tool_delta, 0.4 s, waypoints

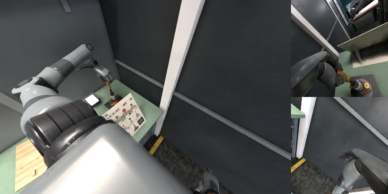R 305 710 -22, -1 100 1, 64 0 76, 96, tips 17 -13 122, 29 106 123, 6 107 125, -18 107 121. L -291 507 539, 2 100 -2, -97 3 25, 15, tips 17 -32 123, 25 -63 124, 6 -63 124, -14 -43 56. Base. Head 40 52. Camera 1593, 0 78 62, 100 0 0

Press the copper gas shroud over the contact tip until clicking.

R500500500499500500500t500500500i500500500m500500500r500500500 L499500508500500500486t501488497i499506498m500506497r500500500 B500500500
